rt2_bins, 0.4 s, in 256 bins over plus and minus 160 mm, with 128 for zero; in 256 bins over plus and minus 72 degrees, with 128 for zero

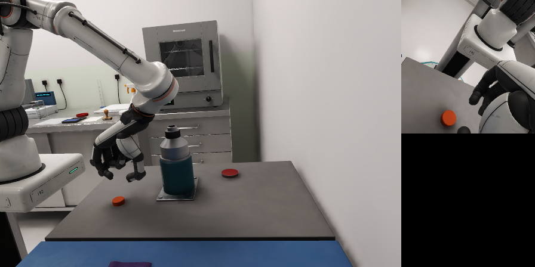R 465 -62 63, -2 1 -100, -98 18 2, 27, tips 23 33 155, 24 100 157, 9 62 105, -14 57 94, -30 56 85. Base. Camera 823 -668 370, -19 94 -28, 98 18 -8

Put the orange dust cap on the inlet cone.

0 125 125 118 128 128 128 204 128 128 128 128 128 128 128 128 128 128 128 128 128 128 128 128 128 128
